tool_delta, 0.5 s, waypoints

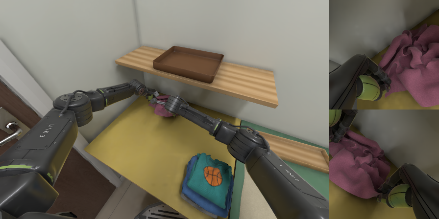R 62 547 510, 3 99 10, 30 -10 95, 0, tips 15 38 126, 22 51 126, 4 51 127, -13 47 121, -28 49 109. L -82 551 617, 1 100 7, -41 6 -91, 0, tips 15 -43 123, 22 -52 126, 4 -50 125, -12 -51 121, -28 -52 109. Base. Head 8 45. Camera 584, 0 71 70, 100 0 0

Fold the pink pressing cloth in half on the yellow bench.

R490485500500500500500t501523492i499491496m501494497r500501500l500501500 L500499502500500500501t500497499i500503499m500500500r500500500l500500500 B520508500 E500501
